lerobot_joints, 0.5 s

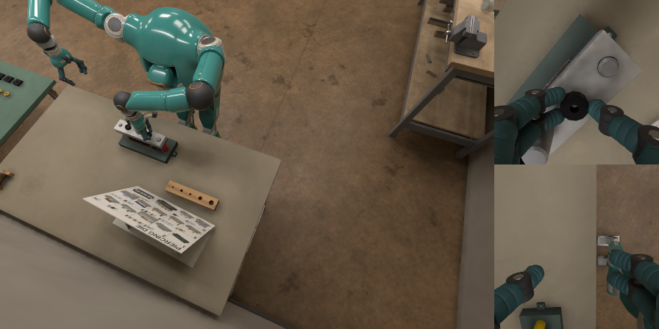R joints 73 117 -47 131 117 -88 -142, 290 -373 1069, 0 0 -100, -100 0 0, 62, tips 0 -40 145, 12 39 147, -12 39 147. L joints 114 50 -89 108 -74 77 118, 413 59 999, 1 0 -100, 78 62 1, 20, tips 0 19 146, 12 -18 147, -12 -19 147. Torso joints 470. Base. Camera 780 714 1983, -36 -17 -92, -37 93 -2
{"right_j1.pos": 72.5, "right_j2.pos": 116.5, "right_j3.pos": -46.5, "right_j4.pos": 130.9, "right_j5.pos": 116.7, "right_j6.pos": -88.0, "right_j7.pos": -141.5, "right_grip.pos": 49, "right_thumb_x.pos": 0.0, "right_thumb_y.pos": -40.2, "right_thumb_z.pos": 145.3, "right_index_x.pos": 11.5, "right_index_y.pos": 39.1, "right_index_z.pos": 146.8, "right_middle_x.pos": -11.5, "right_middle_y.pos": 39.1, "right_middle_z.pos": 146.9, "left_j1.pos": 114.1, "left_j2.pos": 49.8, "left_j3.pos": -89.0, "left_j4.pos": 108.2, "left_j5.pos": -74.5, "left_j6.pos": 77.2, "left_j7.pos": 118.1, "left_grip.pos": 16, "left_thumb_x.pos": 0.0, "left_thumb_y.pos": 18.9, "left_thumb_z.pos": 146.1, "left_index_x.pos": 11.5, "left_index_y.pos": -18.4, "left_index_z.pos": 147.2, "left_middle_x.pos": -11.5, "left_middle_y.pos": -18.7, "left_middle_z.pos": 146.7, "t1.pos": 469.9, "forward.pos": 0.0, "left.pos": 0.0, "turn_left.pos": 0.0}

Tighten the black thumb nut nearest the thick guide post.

{"right_j1.pos": 72.4, "right_j2.pos": 116.4, "right_j3.pos": -46.6, "right_j4.pos": 130.9, "right_j5.pos": 116.6, "right_j6.pos": -88.0, "right_j7.pos": -141.5, "right_grip.pos": 50, "right_thumb_x.pos": 0.0, "right_thumb_y.pos": -39.9, "right_thumb_z.pos": 145.4, "right_index_x.pos": 11.5, "right_index_y.pos": 39.5, "right_index_z.pos": 146.8, "right_middle_x.pos": -11.5, "right_middle_y.pos": 39.5, "right_middle_z.pos": 146.9, "left_j1.pos": 110.1, "left_j2.pos": 49.3, "left_j3.pos": -84.1, "left_j4.pos": 108.2, "left_j5.pos": -77.1, "left_j6.pos": 80.7, "left_j7.pos": 57.1, "left_grip.pos": 1, "left_thumb_x.pos": 0.0, "left_thumb_y.pos": -3.8, "left_thumb_z.pos": 134.6, "left_index_x.pos": 11.5, "left_index_y.pos": 0.5, "left_index_z.pos": 139.3, "left_middle_x.pos": -11.5, "left_middle_y.pos": 0.4, "left_middle_z.pos": 139.1, "t1.pos": 470.2, "forward.pos": 0.0, "left.pos": 0.1, "turn_left.pos": 0.0}
